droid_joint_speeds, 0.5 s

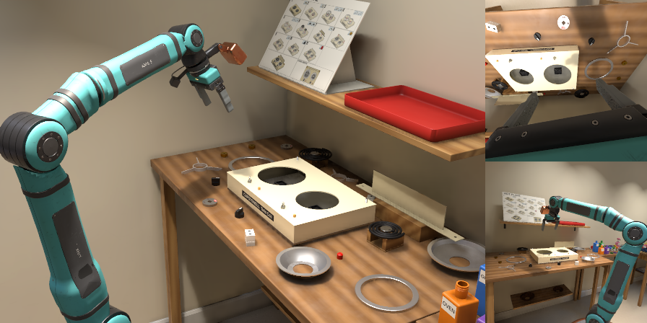R joints -9 -16 95 -12 78 18, 560 34 324, 40 -14 -90, 17 98 -7, 110. Base. Camera -606 -1194 826, 67 64 -38, 69 -72 -1

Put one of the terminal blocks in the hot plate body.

[0.20, -0.32, 0.45, -0.36, -0.87, 0.35, 0.00, 0.000, 0.000, 0.000]
